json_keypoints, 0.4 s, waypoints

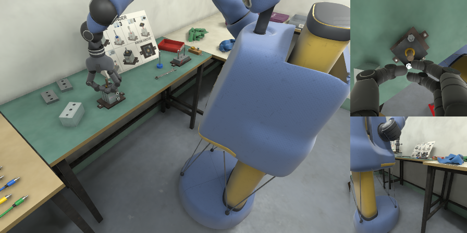R 590 277 890, 0 0 -100, -80 -60 0, 2, tips 0 -14 159, 15 14 161, -15 6 158. Base. Camera -19 752 1420, 33 -64 -69, -87 -49 4
{"arm": {"points": [589.7, 276.6, 1009.6, 598.8, 283.3, 889.7, 581.5, 270.3, 889.6], "thumb": [0.0, -14.2, 158.7], "index": [15.2, 13.7, 160.7], "middle": [-15.2, 6.3, 157.8]}, "base": [0.0, 0.0, 0.000]}

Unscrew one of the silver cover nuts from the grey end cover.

{"arm": {"points": [586.6, 272.2, 1009.8, 590.1, 282.5, 889.9, 584.3, 263.3, 889.7], "thumb": [0.0, -12.6, 157.8], "index": [15.2, 10.7, 159.7], "middle": [-15.2, 4.9, 157.2]}}
